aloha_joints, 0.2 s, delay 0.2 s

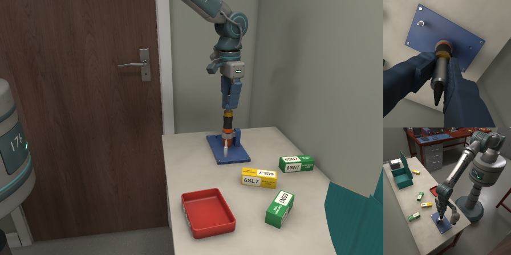R joints -11 69 55 0 56 7, 749 140 163, 1 -1 -100, -8 100 -1, 16. Torso joints 356. Camera 422 -656 478, 22 88 -42, 97 -25 -1
[-0.195, 1.204, 0.958, -0.008, 0.970, 0.121, 0.18, 0.356]

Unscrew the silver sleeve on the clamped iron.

[-0.188, 1.186, 0.999, 0.000, 0.954, -0.838, 0.00, 0.356]
